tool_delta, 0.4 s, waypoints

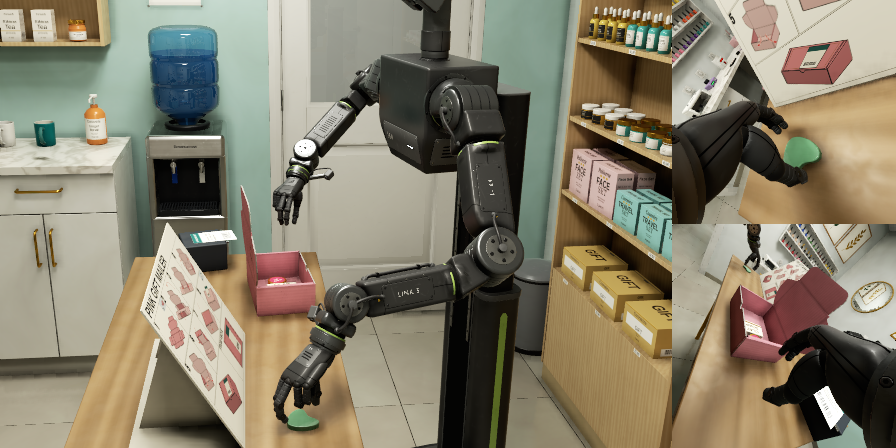R -117 645 1923, -9 97 -24, -37 -26 -89, 49, tips 13 8 105, 20 70 105, 6 70 105, -8 33 56, -18 33 50. L -57 734 1162, 0 100 0, 75 0 67, 61, tips 13 -2 105, 20 -76 105, 6 -76 106, -8 -34 55, -18 -33 50. Base. Camera 768, 0 32 95, 100 -1 0

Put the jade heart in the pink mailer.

R500500500500500500499t500500500i500500500m500500500r500500500l500500500 L501501521500500500487t500494500i500508500m500508500r500500500l500500500 B500500500
